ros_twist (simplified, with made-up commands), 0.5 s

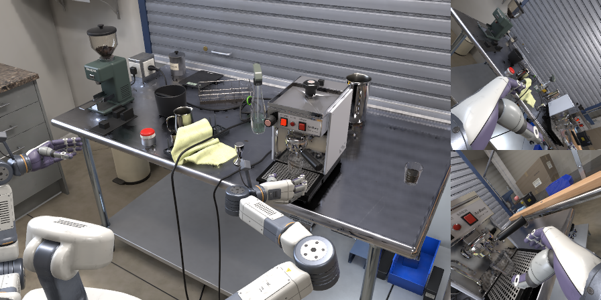R 672 -411 116, 95 -20 -26, -18 -98 8, 76, tips 15 1 124, 21 92 126, 4 92 126, -13 92 121, -28 94 107. L 600 262 231, 25 -97 -3, -96 -25 12, 96, tips 15 12 123, 21 -106 124, 4 -106 125, -13 -107 122, -28 -104 102. Base. Camera -450 -427 902, 84 16 -52, 16 -99 -4

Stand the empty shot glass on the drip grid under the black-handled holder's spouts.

finished: true
